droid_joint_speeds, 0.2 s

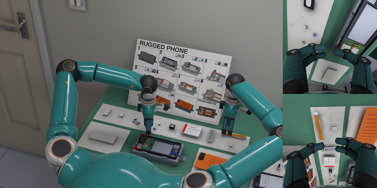R joints 119 74 -77 94 102 -92 -135, 554 -247 76, 0 0 -100, -100 -3 0, 25, tips 0 -21 130, 12 20 131, -12 21 131. L joints 137 55 -96 107 -72 77 -84, 472 64 54, 1 1 -100, -95 -32 -1, 16, tips 0 17 130, 12 -17 131, -12 -16 131. Torso joints 351. Base. Camera -754 -376 1331, 72 27 -64, 34 -94 -2

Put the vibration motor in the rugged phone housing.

[0.00, 0.00, 0.00, 0.01, 0.00, 0.00, 0.00, 0.80, 0.000, 0.000, 0.000, 0.000, 0.000, 0.000, 0.000, 0.000, 0.000, -0.04, -0.14, -0.08, -0.45, 0.05, 0.01, 0.91, 0.87, 0.000, 0.000, 0.000, 0.000, 0.000, 0.000, 0.000, 0.000, 0.000, 0.000, 0.000, 0.000, 0.00]
